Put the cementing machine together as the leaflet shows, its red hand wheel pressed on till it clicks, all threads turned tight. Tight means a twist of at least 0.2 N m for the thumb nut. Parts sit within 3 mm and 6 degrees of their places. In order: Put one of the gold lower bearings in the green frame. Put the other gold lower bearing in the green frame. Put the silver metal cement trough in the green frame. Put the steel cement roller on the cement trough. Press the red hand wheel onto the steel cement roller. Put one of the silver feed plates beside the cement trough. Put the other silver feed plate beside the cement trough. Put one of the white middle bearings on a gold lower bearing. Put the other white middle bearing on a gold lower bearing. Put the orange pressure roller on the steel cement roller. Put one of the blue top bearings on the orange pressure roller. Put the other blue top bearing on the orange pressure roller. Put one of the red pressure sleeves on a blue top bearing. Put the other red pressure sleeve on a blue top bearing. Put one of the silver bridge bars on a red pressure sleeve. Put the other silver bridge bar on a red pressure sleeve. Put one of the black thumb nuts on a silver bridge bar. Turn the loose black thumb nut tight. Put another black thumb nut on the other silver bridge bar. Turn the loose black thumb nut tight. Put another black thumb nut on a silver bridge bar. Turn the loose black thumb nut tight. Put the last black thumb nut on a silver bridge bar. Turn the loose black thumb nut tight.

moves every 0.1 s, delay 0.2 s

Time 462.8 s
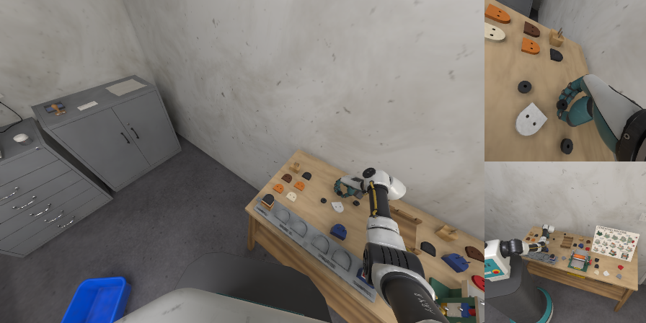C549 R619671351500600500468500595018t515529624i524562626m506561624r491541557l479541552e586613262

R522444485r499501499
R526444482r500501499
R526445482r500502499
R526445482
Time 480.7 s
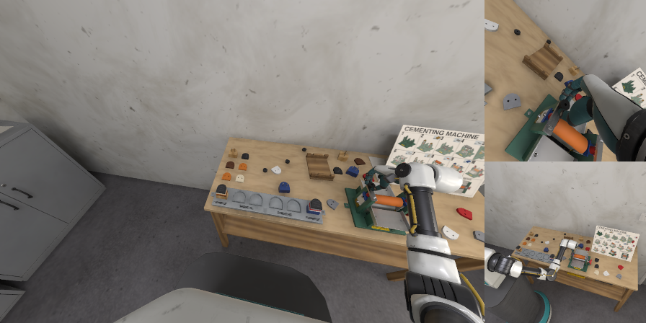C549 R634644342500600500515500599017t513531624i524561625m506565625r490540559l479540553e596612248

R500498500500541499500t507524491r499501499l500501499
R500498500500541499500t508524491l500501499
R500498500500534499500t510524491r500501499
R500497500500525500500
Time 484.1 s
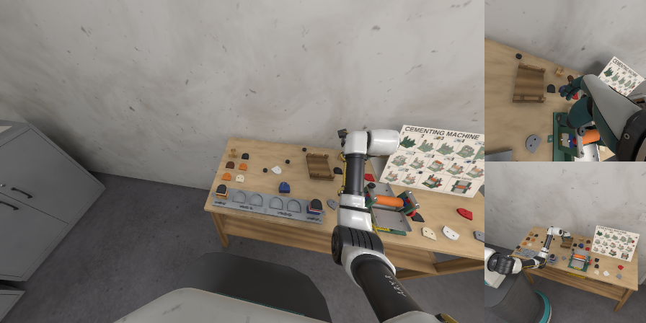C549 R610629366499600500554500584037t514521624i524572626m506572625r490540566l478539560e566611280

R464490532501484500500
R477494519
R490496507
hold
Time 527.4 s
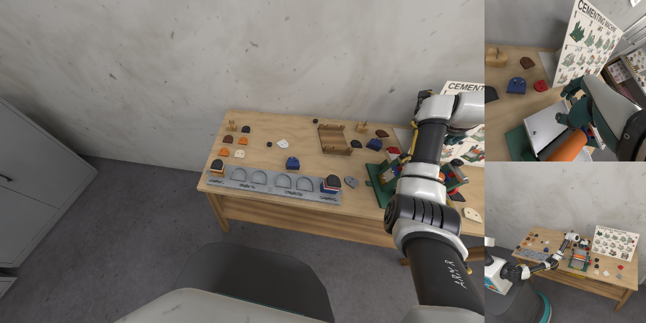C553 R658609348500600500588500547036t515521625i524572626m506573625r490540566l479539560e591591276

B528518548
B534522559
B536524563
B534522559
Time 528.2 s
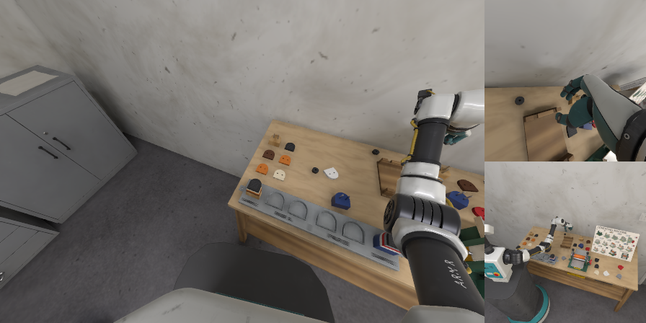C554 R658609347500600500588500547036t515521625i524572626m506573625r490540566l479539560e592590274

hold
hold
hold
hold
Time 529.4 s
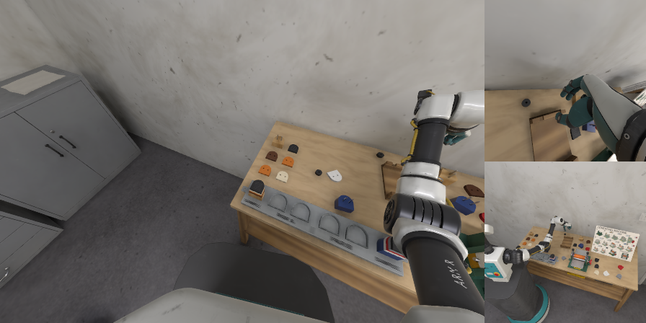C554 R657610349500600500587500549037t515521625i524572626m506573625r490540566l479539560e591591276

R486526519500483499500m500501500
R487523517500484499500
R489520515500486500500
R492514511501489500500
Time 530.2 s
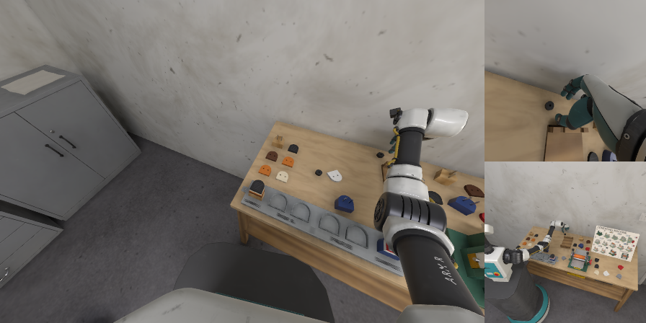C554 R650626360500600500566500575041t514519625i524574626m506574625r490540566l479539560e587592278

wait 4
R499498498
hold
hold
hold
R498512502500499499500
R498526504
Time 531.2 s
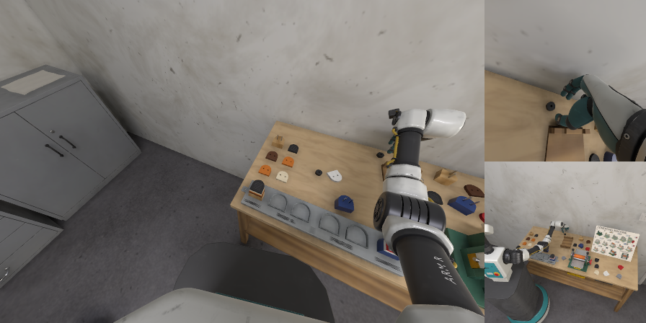C554 R650626360500600500566500575041t514519625i524574626m506574625r490540566l479539560e587592278

R498532504
R499526502500500500500
R499518500
R498513499
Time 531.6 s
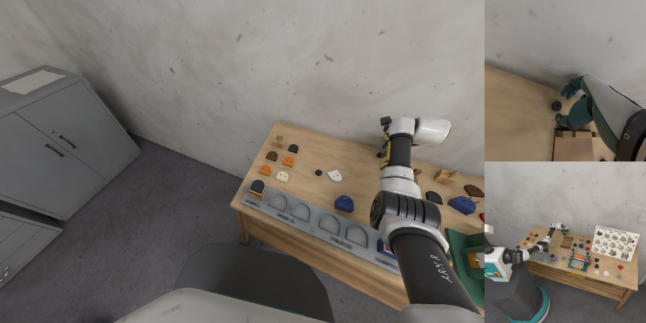C554 R650636362500600500565500576041t514519625i524574626m506574625r490540566l479539560e586592279

R499506498
R498502499
hold
hold
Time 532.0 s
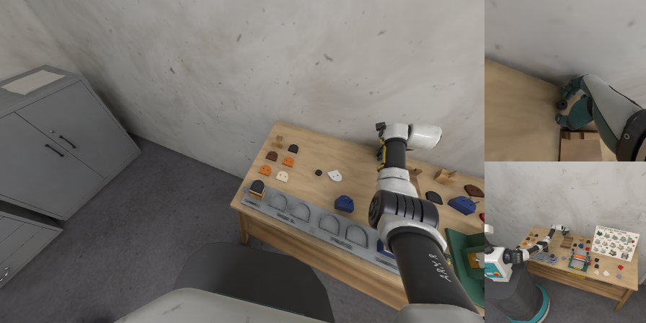C554 R650640362500600500565500576041t514519625i524574626m506574625r490540566l479539560e585592280

hold
Rt501507500i500493500m500494500
R498498499t501513500i500487500m500488500
Rt500513500i500487500m500488500
Rt500511500i500494500m500489500
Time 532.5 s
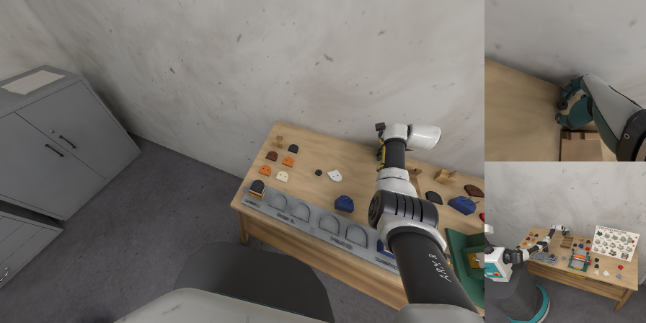C554 R650641362500600500565500576029t515525625i524568626m506569625r490540566l479539560e585592280

Rt500500499m500499500
R499498499t501506498i499496499m500498499r500500499l500500499
Rt501511496i499493498m500496497r500500497l500500497
Rt501511497i499494498l501500497
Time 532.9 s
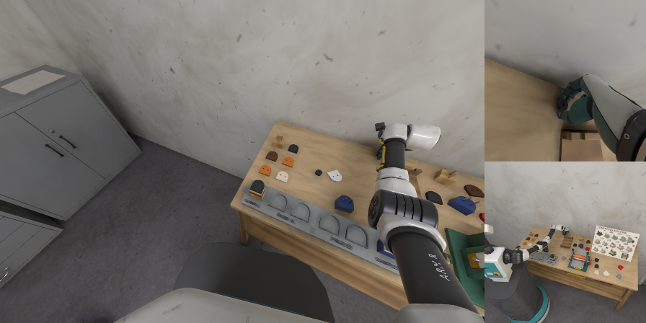C554 R650641362500600500566500576020t515529625i524563626m506564626r490540566l479539560e585592280

Rt501512497i499493498m500495498r500500497
Rr500500497l501501497
hold
Rm500494498r500500497
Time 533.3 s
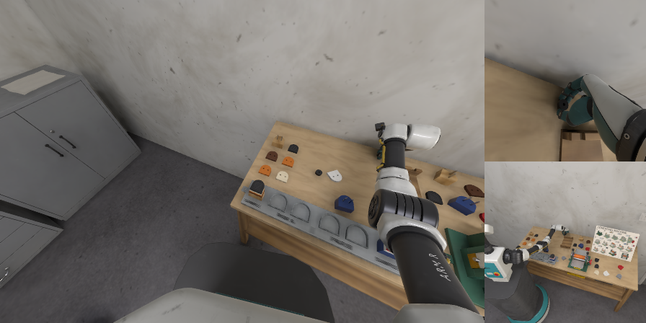C554 R650641362500600500565500576018t515530624i524562626m506563625r490540563l479539556e585592280

Rt501512497r500500497l500500498
R498493499t501513497i499493498l500500498
R498484499r500501497l500500498
R498473499t502513496l500501498
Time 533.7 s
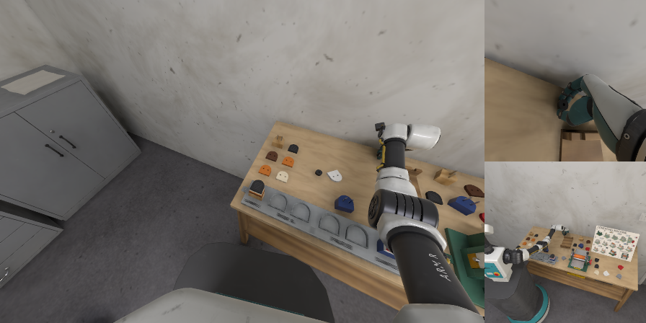C554 R650640362500600500565500576018t515530624i524562626m507563625r490540559l479540553e585592280

R497463498m499494498
R493458499500496500500t502514496r499501499
R487456499500490500500
R482457500500485500500i498492497m500493497r500501499l500501499
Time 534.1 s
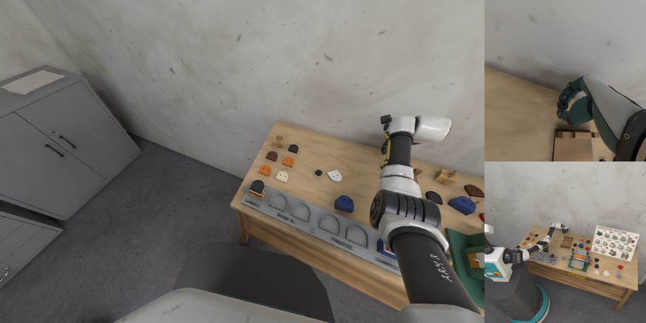C554 R649629362500600500564500576018t515530624i524562626m506563625r490541557l479541552e586592279

R479458499500482500500t502515496r500502499
R477459500500481500500
R476460500500481500500
R475460500500481500500
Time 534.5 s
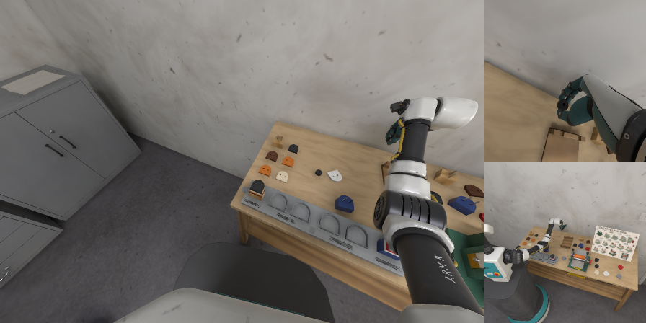C554 R642613362501600500547500589018t515530624i524562625m506563625r490543556l478542551e588591279

R476460500499481501500
R476459500499481501500
R476459500500481501500
R480468500500485500500
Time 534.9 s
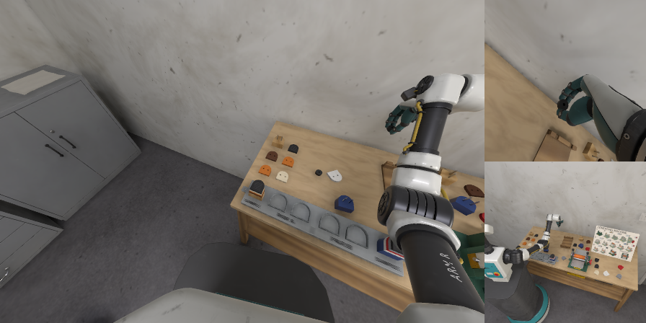C554 R633599363501600500523500597018t516530624i524562625m506563625r490543556l478542551e589586281

R489482499500492500500
R496494499
hold
hold
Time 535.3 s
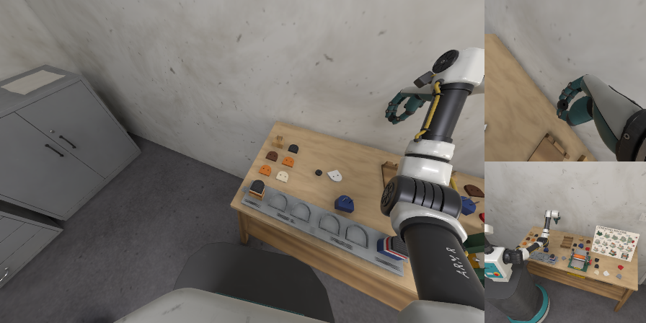C554 R628591363501600500509500600018t516530624i524562625m506563625r490543556l478542551e589583283

B499500499
B495496490
B486490473
B476484455
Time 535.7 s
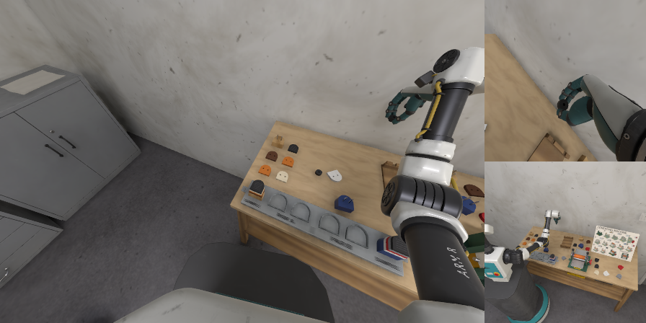C554 R629591363501600499509501600018t516530624i524562625m506563625r490543556l478542551e589582282

B469479443
B466477438
B468479441
Rt501515496i499492498 B474483451
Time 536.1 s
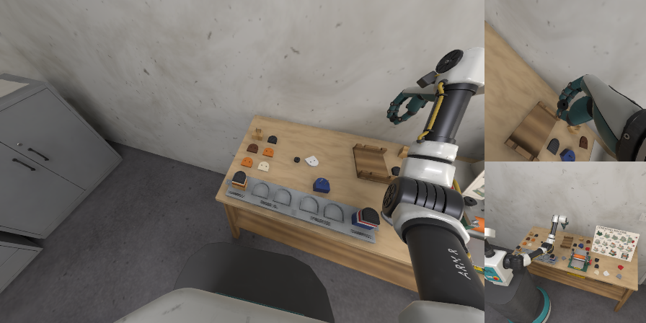C554 R629591362500600500510500600018t516530624i524562625m506563625r490543556l478542551e589583282

B484489469
B493495485
B494494486
B489487472
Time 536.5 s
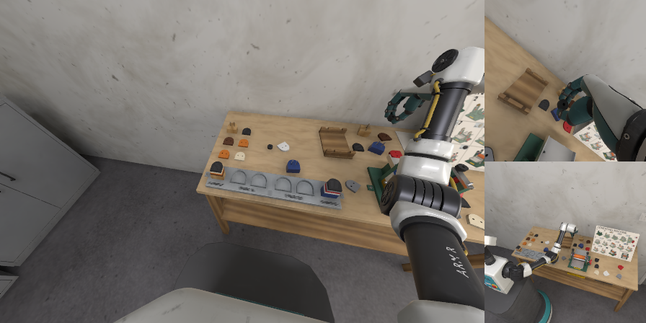C553 R628590364500600500509500600018t515530625i524562626m506563625r490543556l478542551e587583285

B482478456
B477473445
B475471441
B477473445
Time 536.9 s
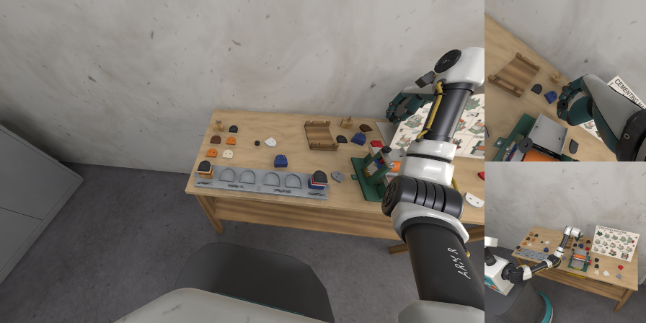C554 R629591362501600500510500600018t515530625i524562626m506563625r490543556l478542551e590583281

B481477454
B487485469
hold
hold
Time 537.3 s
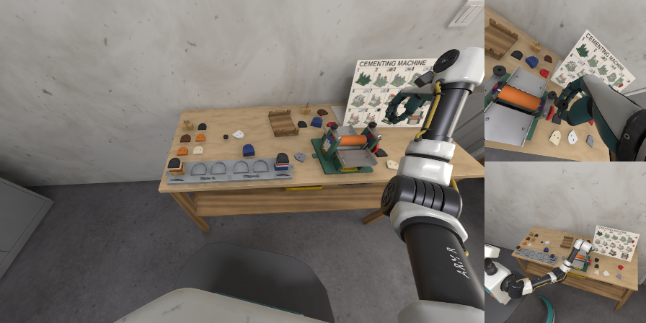C553 R628591364500600500509500600018t515530625i524562626m506563625r490543556l478542551e587583285

hold
hold
hold
hold
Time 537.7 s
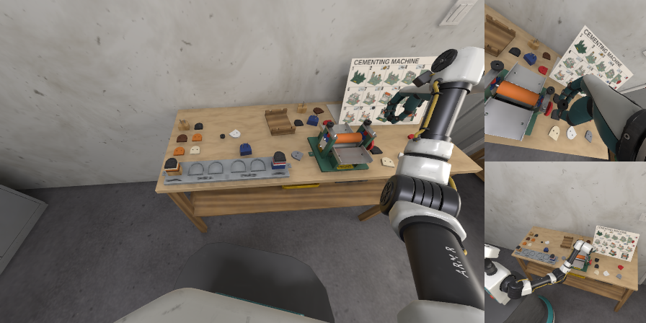C554 R628591363500600499509500600018t515530625i524562626m506563625r490543556l478542551e589582283

hold
hold
R497499500500499500500
R490503499500493500500
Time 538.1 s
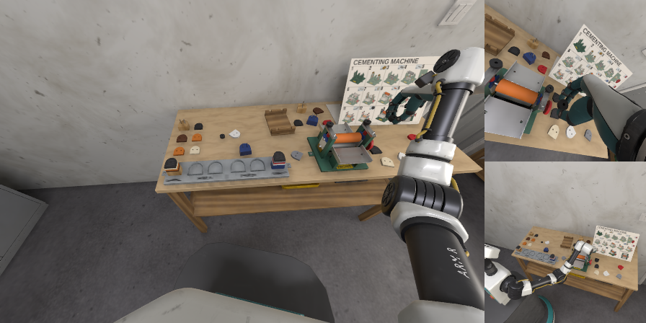C554 R628591363500600500510500600018t515530625i524562626m506563625r490543556l478542551e588583283

R483509498500488500500
R482515499500488500500
R486519499500492500500
R492518499500496500500
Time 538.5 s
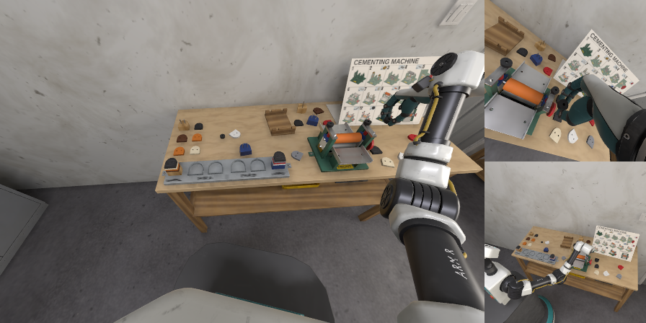C554 R624594363500600500498500600018t515530625i524562626m506563625r490543556l478542551e588585282

R496515499
R499507500
R499503499
hold
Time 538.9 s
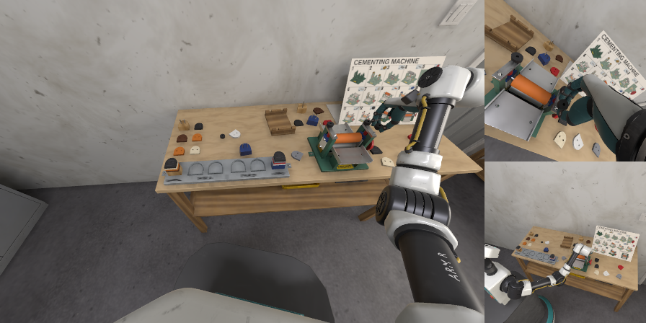C554 R622601363500600500494500600018t515530625i524562626m506563625r490543556l478542551e588589280

hold
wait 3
R499498499500500502500
R501499500500500504500
R501501500500500504500
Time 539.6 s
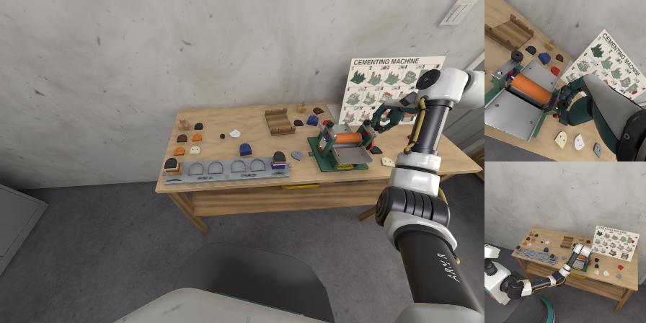C554 R622601363500600500494500600018t515530625i524562626m506563625r490543556l478542551e588589280

R501503499
R499504499
R499504499
R498503499
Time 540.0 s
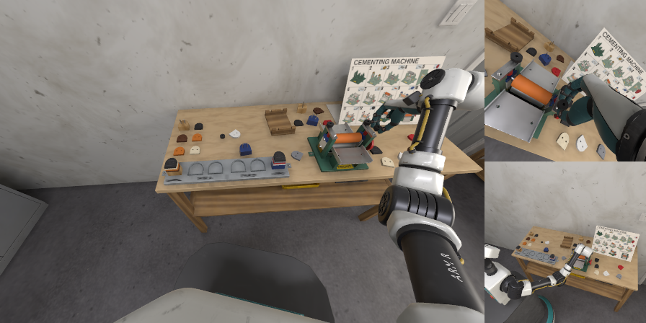C554 R623602363496600499494500600018t515530625i524562626m506563625r490543556l478542551e589588280

R499503499
R499503499
R499504499
R499502499
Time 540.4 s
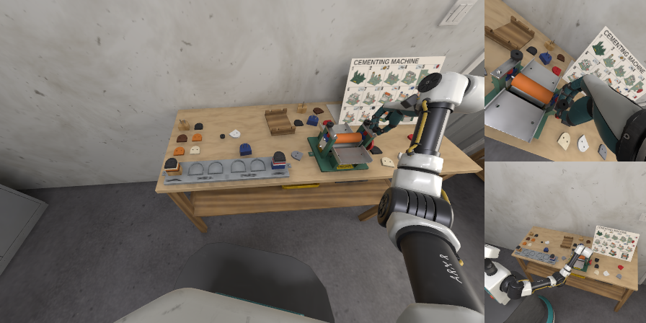C554 R623604363496600500494500600018t515530625i524562626m506563625r490543556l478542551e589589279

R499501499m500495498
hold
hold
R499501499500514500500
R499501499500529500500
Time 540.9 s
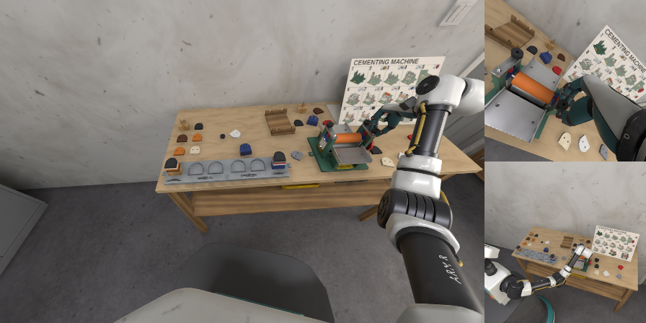C554 R623605363496600500494500600017t515530625i524562626m506562625r490543556l478542551e589590279

R499501499500546500500
R499501499500556501500
R499501499500564500500
R499501499499566500500
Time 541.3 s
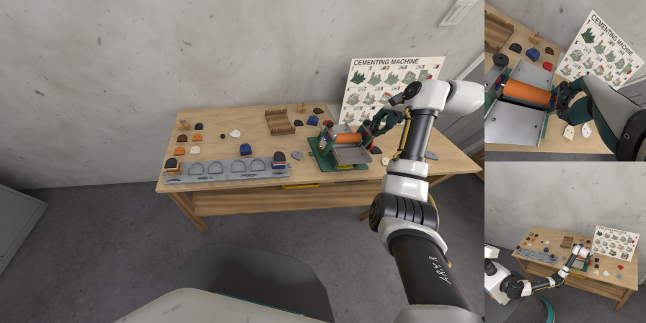C553 R623605363496600501535500594017t515530625i525562626m506562624r490543556l478542551e581596280

R499501499499566500500
R499501499499563500500
R499500499499543499500t504516495m500496499
hold
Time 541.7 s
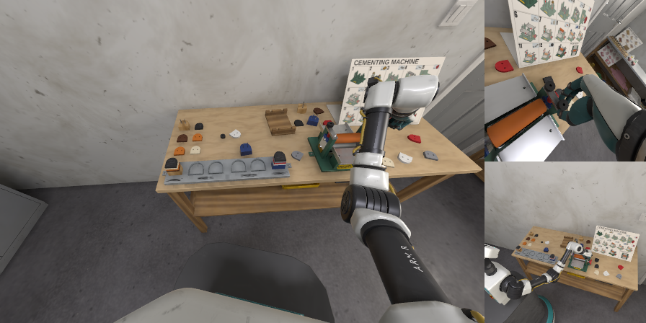C554 R624605363497600505594502535017t514530625i524561625m506562624r490543556l478542551e569591290

R500501499500505499500
hold
hold
hold
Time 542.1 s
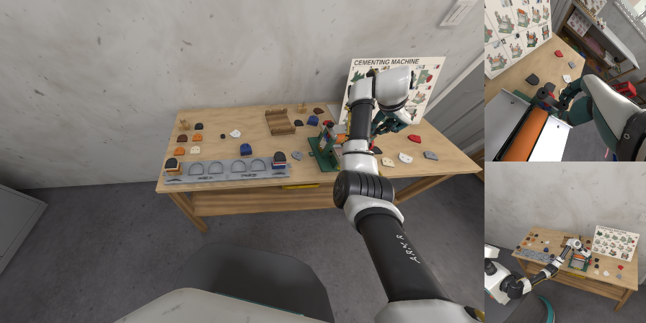C554 R623605363499600505600501508017t514529624i524561625m506562625r490543556l478542551e567589292

R499498500500500500500
hold
hold
hold
Rt503510498i499496499m500497500
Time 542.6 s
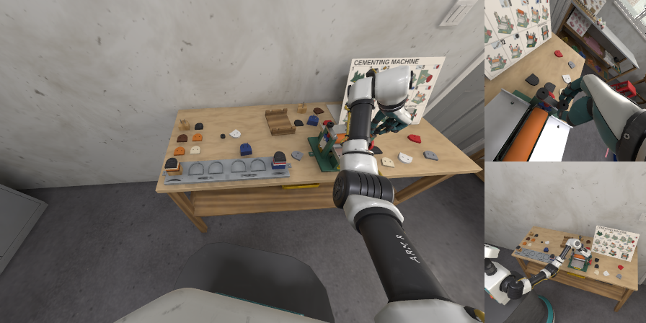C554 R623605363499600505600501508017t514529624i524561625m506562625r490543556l478542551e567588292

Rt501502500i500499500m500499500
Rt500498500i500502500m500502500
R499499499t500496500i500504500m500504500
Rt500493500i500510500m500509500r500499501l500499501
Rt501492500i500511500m500509500r500497503
Rt501496500i499507500m500506500r500498506l501498505
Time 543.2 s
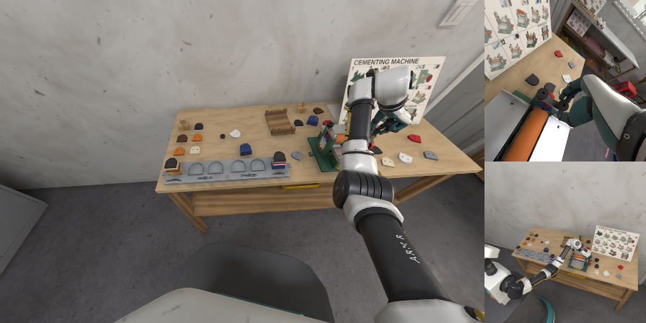C554 R623606363499600505600501508026t514525625i524565626m506567625r490543556l478542551e566589292

Rm500502500l501499504
Rr500500503
Rr500500502l501498503
R496497499499500500500r500500502l500499503
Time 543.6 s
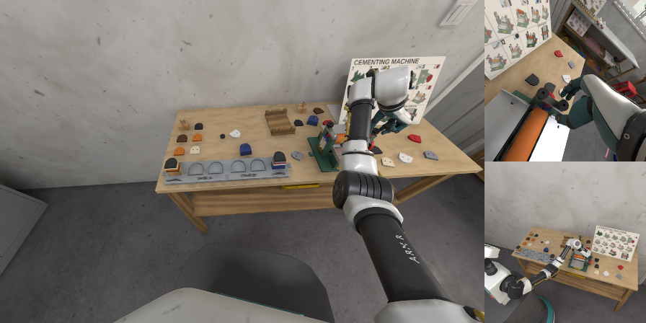C554 R623605363499600505600501508037t515521625i523572626m506572625r490540562l479540555e566589292

R488496498497500499500r500500502
R484494495496500499500r500500502
R487496487497500499500r500500502l500500501
R492497481r500500502l500500501
R492498481i499493499
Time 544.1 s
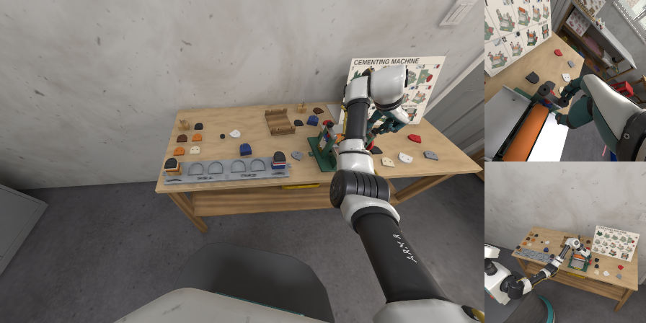C554 R620605362500600501600500508040t515521625i524577626m506574625r490540564l478539558e564590292

R490498487i499490499
R486499497i499489498
R484499507i499490498
R485499516i499491498
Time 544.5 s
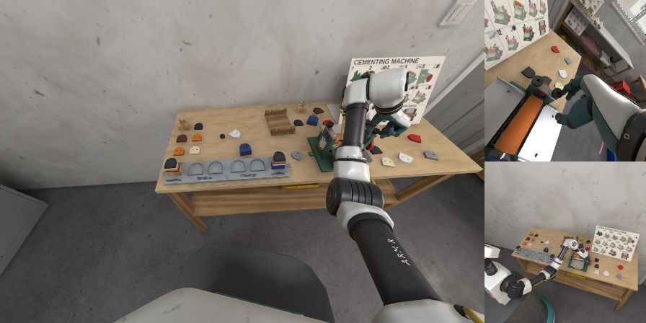C554 R617604356500600501600500508039t515521625i524576626m506573625r490540566l478539559e562594290

R489498523
R496498526i502500500
R503499523i501504502
R509500520i501506502m501507503
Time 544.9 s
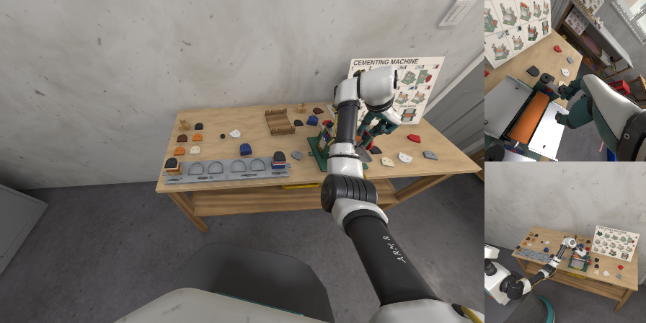C553 R613604362500600500600500507032t515521625i523566624m505568624r490540566l478539559e560589294

R513502512m502509503
R513502501m501511504
R511502490m501512504
R508501481m500511503
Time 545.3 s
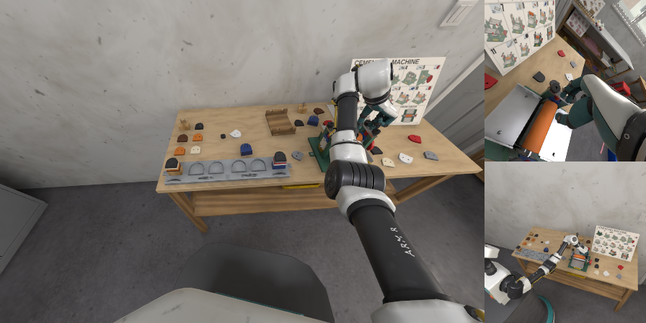C554 R616604369500600500600500508033t515521625i524571626m506566623r490540566l478539559e562582296

R506500474
R502500471
R498498474m498496499
R494499479m499494499
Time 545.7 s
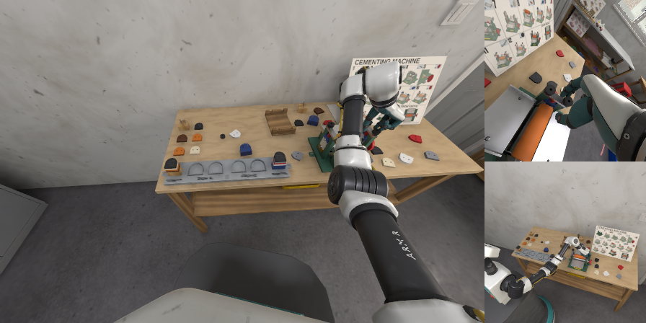C554 R619605362500600501600500509042t515521625i525575626m507581627r490540566l478539559e564590291

R489499488i498492499m499494499
R485499498i498491499m500495499
R485499507i499494498
R487499516
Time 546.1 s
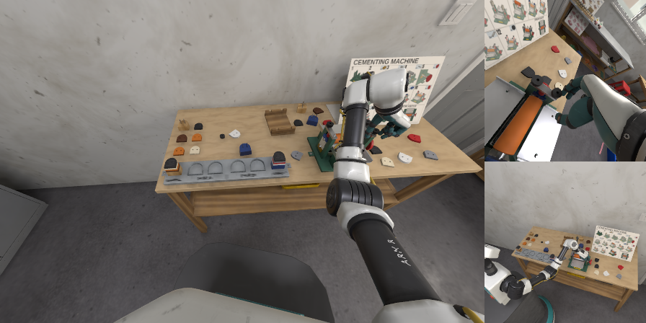C554 R617605356500600501600500508039t515521625i523574626m506574626r490540566l478539559e562595290

R490498522i501496499
R495498527
R503500523i502504501
R509501520i501504501m501506502
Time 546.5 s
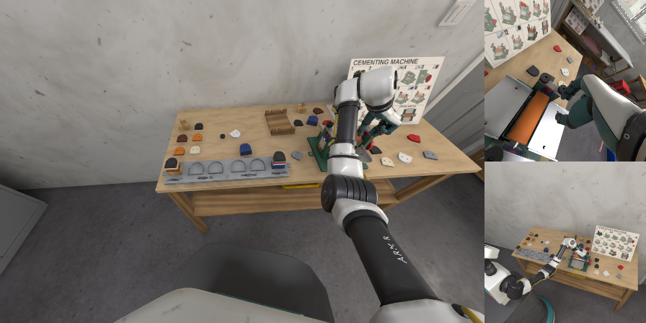C553 R613604362500600500600500507032t515521625i522567624m505570625r490540566l478539559e560589294

R513502511i501504501m502509503
R513502501m501511503
R511501490m501512503
R509500481m500511503
